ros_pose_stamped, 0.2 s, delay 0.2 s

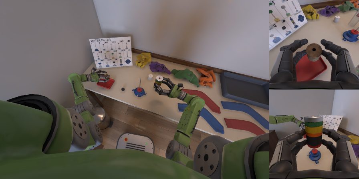R 491 -92 264, 42 91 0, 91 -42 0, 40, tips 18 -28 146, 18 28 146, -18 28 146, -18 -28 146. L 603 360 128, 64 -59 -49, -67 -74 1, 34, tips 18 25 147, 18 -25 147, -18 -28 147, -18 28 147. Base. Camera 101 12 785, 52 9 -85, 16 -99 0
right_pose: {position: {x: 0.4905, y: -0.0917, z: 0.2644}, orientation: {x: -0.597, y: -0.381, z: -0.596, w: 0.378}}
right_gripper: {position: 0.0396}
right_thumb: {thumb_x: 0.0181, thumb_y: -0.0275, thumb_z: 0.1461}
right_index: {index_x: 0.0184, index_y: 0.0281, index_z: 0.1461}
right_middle: {middle_x: -0.0184, middle_y: 0.0277, middle_z: 0.1458}
right_ring: {ring_x: -0.0184, ring_y: -0.0276, ring_z: 0.1458}
left_pose: {position: {x: 0.6026, y: 0.3605, z: 0.1281}, orientation: {x: 0.807, y: -0.307, z: 0.469, w: 0.187}}
left_gripper: {position: 0.0343}
left_thumb: {thumb_x: 0.0183, thumb_y: 0.0252, thumb_z: 0.1466}
left_index: {index_x: 0.0184, index_y: -0.0252, index_z: 0.1467}
left_middle: {middle_x: -0.0184, middle_y: -0.0279, middle_z: 0.1469}
left_ring: {ring_x: -0.0184, ring_y: 0.0277, ring_z: 0.1469}
base: {forward: 0.0000, left: 0.0000, turn_left: 0.000}

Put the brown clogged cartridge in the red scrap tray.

right_pose: {position: {x: 0.4905, y: -0.0913, z: 0.2646}, orientation: {x: -0.596, y: -0.381, z: -0.596, w: 0.379}}
right_gripper: {position: 0.0248}
right_thumb: {thumb_x: 0.0182, thumb_y: -0.0196, thumb_z: 0.1439}
right_index: {index_x: 0.0184, index_y: 0.0157, index_z: 0.1430}
right_middle: {middle_x: -0.0184, middle_y: 0.0155, middle_z: 0.1426}
right_ring: {ring_x: -0.0184, ring_y: -0.0154, ring_z: 0.1426}
left_pose: {position: {x: 0.6070, y: 0.3923, z: 0.0862}, orientation: {x: 0.813, y: -0.294, z: 0.470, w: 0.175}}
left_gripper: {position: 0.0349}
left_thumb: {thumb_x: 0.0183, thumb_y: 0.0254, thumb_z: 0.1467}
left_index: {index_x: 0.0184, index_y: -0.0257, index_z: 0.1470}
left_middle: {middle_x: -0.0184, middle_y: -0.0122, middle_z: 0.1428}
left_ring: {ring_x: -0.0184, ring_y: 0.0127, ring_z: 0.1429}
